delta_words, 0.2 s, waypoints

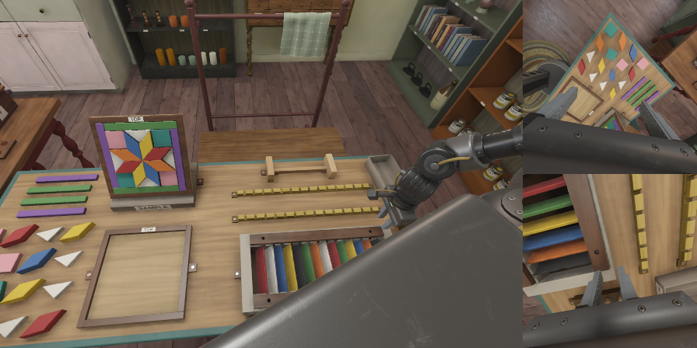R 403 711 361, 0 100 0, -9 0 100, 27. L -684 374 206, 1 100 -1, -56 2 83, 110. Camera 804, 2 80 60, 100 -3 0

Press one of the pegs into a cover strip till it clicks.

R right 60 down 1 away 9 tipaway 0 L down 1 tipaway 0
